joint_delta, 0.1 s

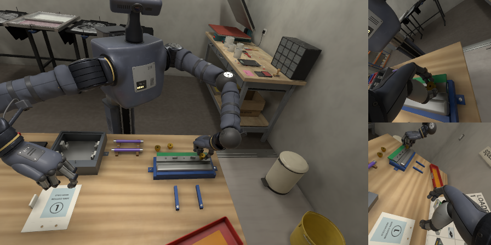R joints 121 115 -99 118 107 -82 -32, 327 -463 200, 0 0 -100, 80 60 0, 62, tips 15 8 125, 24 86 125, 6 86 125, -10 40 66, -22 39 60. L joints 87 5 -101 61 119 -106 -137, 487 26 66, 0 -2 -100, 97 -24 0, 19, tips 20 -30 124, 23 -64 125, 6 -65 124, -10 -43 56, -22 -42 51. Torso joints 699. Base. Camera 733 -496 670, -46 64 -61, 74 66 13

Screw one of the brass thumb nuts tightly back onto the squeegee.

R500501500499501500499501t500500500i500500500m500500500r500500500l500500500 L502483494495483480467485t491492497i500503499m500504499r500500500l500500500 B500500500
